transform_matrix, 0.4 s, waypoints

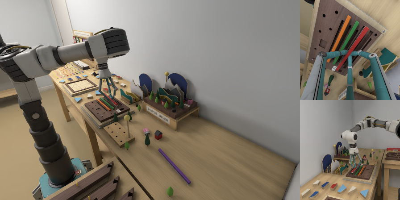R 419 -122 67, 0 -15 -99, 100 -1 0, 5, tips 0 -14 199, 4 4 198, -6 4 197. Base. Camera 31 -996 554, 56 67 -48, 76 -65 -2
matrix: 0.006 1.000 -0.001 0.419 0.988 -0.006 -0.152 -0.122 -0.152 -0.001 -0.988 0.067; gripper: 0.005; thumb: 0.000 -0.014 0.199; index: 0.004 0.004 0.198; middle: -0.006 0.004 0.197
base: 0.000 0.000 0.000

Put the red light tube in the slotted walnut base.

matrix: -0.009 1.000 0.008 0.418 0.996 0.009 -0.088 -0.122 -0.088 0.007 -0.996 0.063; thumb: 0.000 0.005 0.192; index: -0.002 -0.013 0.192; middle: -0.001 -0.009 0.193
